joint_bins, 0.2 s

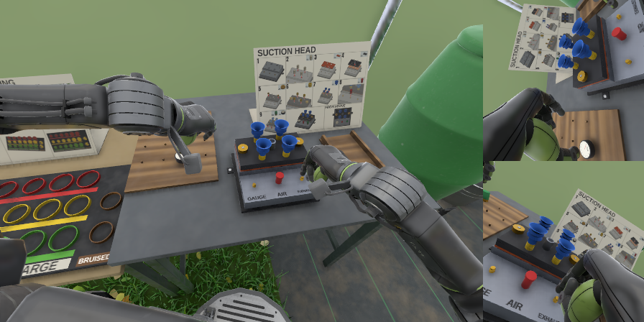R joints 32 37 -36 137 -153 80 -135, 435 -90 104, 25 24 -94, 91 27 31, 0, tips 21 44 80, 17 48 125, 6 43 74, -10 40 66, -22 39 60. L joints 107 58 -96 136 59 -77 40, 426 191 173, 25 35 -90, -82 57 -1, 36, tips 15 -12 124, 15 -82 125, 7 -44 74, -10 -40 66, -21 -39 59. Torso joints 365. Base. Head 10 49. Camera 98 15 511, 65 12 -75, 18 -98 0

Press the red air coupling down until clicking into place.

142 106 101 125 100 146 132 0 128 128 128 128 128 128 128 128 128 128 128 128 128 128 128 121 155 120 119 117 158 81 94 128 128 128 128 128 128 128 128 128 128 128 128 128 128 128 128 128 128 128 128 128
